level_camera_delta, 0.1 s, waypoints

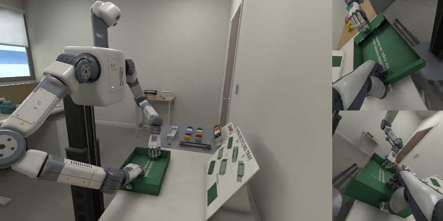R -140 537 696, 15 90 40, 29 -43 85, 47, tips 15 16 124, 21 78 125, 4 79 125, -12 79 122, -27 81 109. L -70 569 994, 5 98 21, 9 -21 97, 5, tips 15 -37 123, 23 -56 124, 4 -58 123, -13 -60 121, -27 -59 109. Base. Camera 588, 1 26 97, 100 -3 0

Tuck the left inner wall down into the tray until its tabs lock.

R500502499499500501485t500503500i499500500m501489498r500500500l499500500 L502504504499500500504t501499499i501497501m500497501r500497500l500497501 B500500500
